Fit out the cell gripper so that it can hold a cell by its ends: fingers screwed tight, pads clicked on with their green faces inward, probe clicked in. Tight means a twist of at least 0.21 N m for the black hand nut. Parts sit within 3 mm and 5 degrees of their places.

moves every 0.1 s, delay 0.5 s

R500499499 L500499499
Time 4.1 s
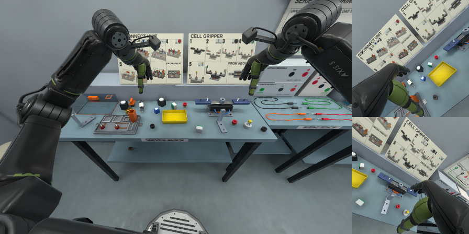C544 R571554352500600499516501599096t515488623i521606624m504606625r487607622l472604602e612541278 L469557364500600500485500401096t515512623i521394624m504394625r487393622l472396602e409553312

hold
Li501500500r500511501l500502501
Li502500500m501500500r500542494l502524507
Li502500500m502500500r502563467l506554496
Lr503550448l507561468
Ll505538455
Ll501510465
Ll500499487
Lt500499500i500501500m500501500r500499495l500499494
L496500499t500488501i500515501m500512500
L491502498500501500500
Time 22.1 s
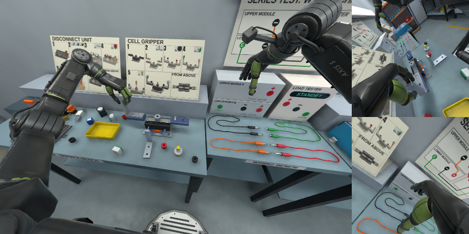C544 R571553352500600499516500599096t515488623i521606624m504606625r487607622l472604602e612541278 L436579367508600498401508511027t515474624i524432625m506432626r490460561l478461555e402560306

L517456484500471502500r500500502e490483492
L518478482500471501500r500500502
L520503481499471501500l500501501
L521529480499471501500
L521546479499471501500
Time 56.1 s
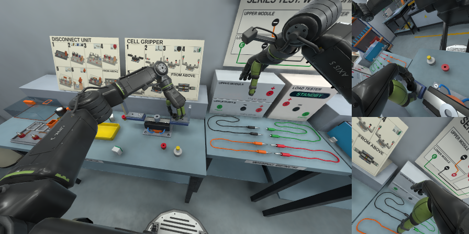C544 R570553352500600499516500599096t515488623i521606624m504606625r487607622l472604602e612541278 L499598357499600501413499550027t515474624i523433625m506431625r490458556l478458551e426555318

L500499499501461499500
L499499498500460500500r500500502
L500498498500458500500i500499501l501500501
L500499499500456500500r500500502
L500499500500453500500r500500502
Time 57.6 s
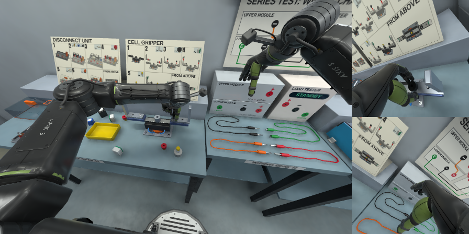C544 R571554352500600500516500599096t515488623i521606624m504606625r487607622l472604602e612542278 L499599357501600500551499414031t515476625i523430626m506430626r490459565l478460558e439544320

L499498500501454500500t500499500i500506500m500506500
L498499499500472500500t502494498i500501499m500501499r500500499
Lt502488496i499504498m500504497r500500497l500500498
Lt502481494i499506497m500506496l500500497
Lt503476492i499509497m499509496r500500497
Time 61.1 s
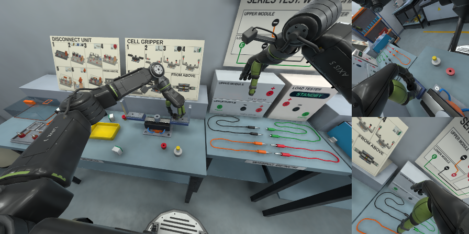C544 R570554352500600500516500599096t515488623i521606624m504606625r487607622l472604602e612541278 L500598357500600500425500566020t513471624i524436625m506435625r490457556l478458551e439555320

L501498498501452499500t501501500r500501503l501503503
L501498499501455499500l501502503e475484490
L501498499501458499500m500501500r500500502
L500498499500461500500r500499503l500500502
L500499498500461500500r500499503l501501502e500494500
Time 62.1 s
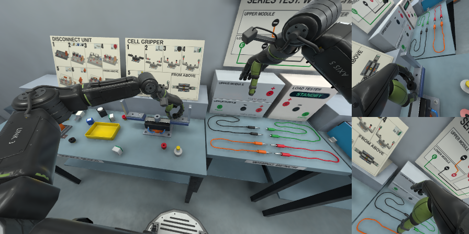C544 R570554352500600499516501599096t515488623i521606624m504606625r487607622l472604602e612541278 L499598357499600499424499435030t515476624i524430625m506430625r490457562l479461556e411548312

L500498499500447501500l500500501e547497513
L500499499500447501500r500501501
L500499499500447501500e551492507
L500500498500447501500r500501501e552477502
L499498499500447501500r500501501e551471497
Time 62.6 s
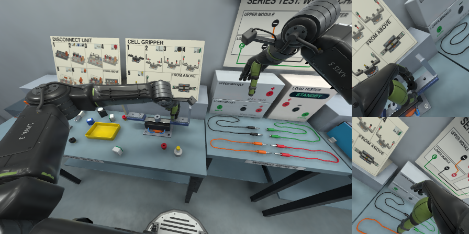C544 R571554352500600499516501599096t515488623i521606624m504606625r487607622l472604602e612541278 L499598357500600499494499400030t515476624i524430625m506430625r490458564l479461559e424545318

L498498499500447501500e547479494
L499497499500447500500t500496500i500504500m500505500e546491494
L499497500501447500500t501500500
L499498500501457500500i500504500m500505500e528514497
L498500499500477500500i500505500m500504500
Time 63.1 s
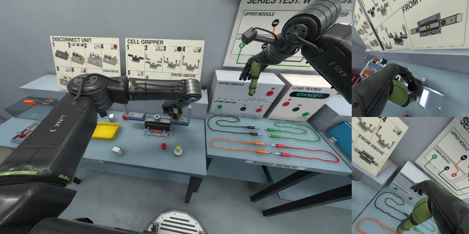C544 R570554352500600499516501599096t515488623i521606624m504606625r487607622l472604602e612541278 L500598357501600500581499441030t515476624i524430625m506430625r490459565l478461559e450537320

L498499498500493500500t501492499i499502500m500502499
Lt502478494i498508497m500508496r500500498l501499498
Lt503465487i498513495m499514493r500500497
L498499499500509500500t503465485i498514494m499514493r500500497l501499497
L497499499500529500500t503466486i498515495m499514494r500500497e484495503
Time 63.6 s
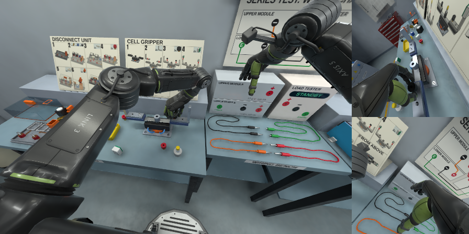C544 R570554352500600499516500599096t515488623i521606624m504606625r487607622l472604602e612541278 L499598357500600501597500525026t515476624i524435625m506436625r490460566l478461559e466538317

L497499499500545500500t503468487r500500497l500500498
L497499499499552500500t502471489i499514495m500512495r500500497l500500498
L497499499499554500500t501474491i499512496m500510496r500500497l500500498
L497499499500554500500t500477492i499511496m500508496l500499498e463483498
L497500499500553500500t499479493i498509497m500507497r500499497l500499498
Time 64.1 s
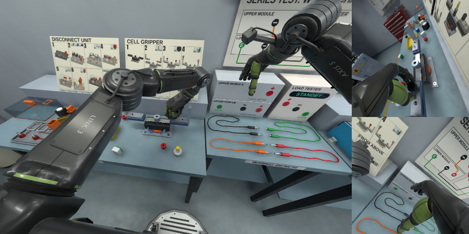C544 R570554352500600499516501599096t515488623i521606624m504606625r487607622l472604602e611541278 L500598357500600500598500517018t516471624i523437624m506439624r490460563l479460556e463537318

L498500499499553500500t498481494i499508497m500506497l500499498
L498500499499553500500t498482495i499508498m500506498l500499498e455497494
L498500498500554499500t498483495m500506498r499499499
L498500498500554499500t498482495e454504490
L498500498499552499500t498483495m500507497r500498499
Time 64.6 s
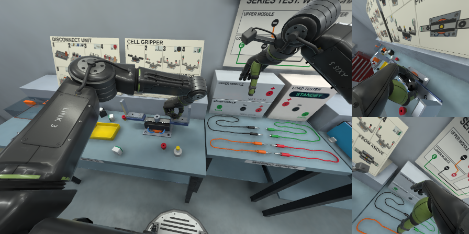C544 R570554352500600499516500599096t515488623i521606624m504606625r487607622l472604602e612541278 L500598357500600500570500428019t517472624i524437625m506439624r490460559l479460553e444529318

L498500498500549500500t498484495
L498500498500544499500
L498500498500539499500e483510495
L498500498500536499500
L498500498500535499500i498510496m500509496
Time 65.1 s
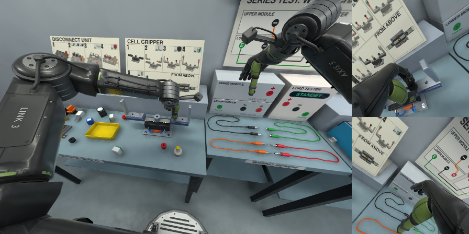C544 R570554352500600500516500599096t515488623i521606624m504606625r487607622l472604602e612541278 L500598357500600499470499405019t517471624i524436625m506437625r490458556l478458551e421529314

L499500498500536499500e498534505
L499500498500538500500e505545508
Re499500501 L498499498500542500500t500481494i498511497m499510496e515548510
L498500498500546500500t501478492i498513496m499512495
L498500498500550499500
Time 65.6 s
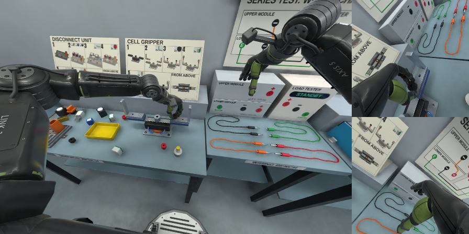C544 R570554352500600500516500599096t515488623i521606624m504606625r487607622l472604602e612541278 L500598357500600500414499449019t515470624i524436625m506437625r490457556l478458551e412536312

L498499498500552500500t501483495i499510497m500509497
L498499498499553500500t500494499i500503499m500503499
L499499498499546500500t500501500i500499500m500499500
L498499498500509500500t500503500i500497500m500497500
L498500498501469501500t500503500i500496500m500496500e466503495
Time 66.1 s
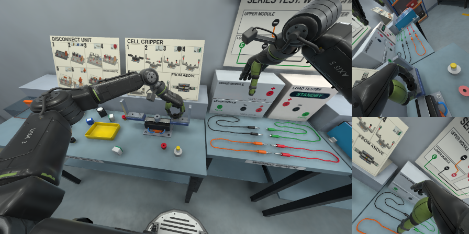C544 R570554352500600500516500599096t515488623i521606624m504606625r487607622l472604602e612541278 L500598357499600501404499527019t515470624i523436625m505437624r490457556l478458551e422554317

L497500498501450501500i500498500
L498499498500447500500e451499487
L499499499500449499500
L500498499501452499500e468488488
L501498499501456499500m500502499
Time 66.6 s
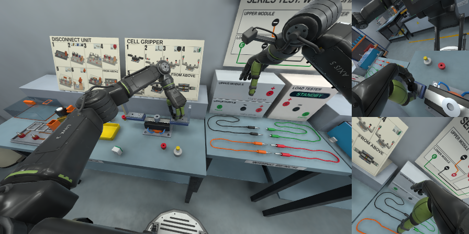C544 R570554351500600499516501599096t515488623i521606624m504606625r487607622l472604602e611541277 L499598357499600500419499559025t514474624i523433625m505434625r490457556l478458551e432555319

L500498499501459499500
L500499498500460499500
L500498498500460500500
L499499499500459500500
L500499499500456500500
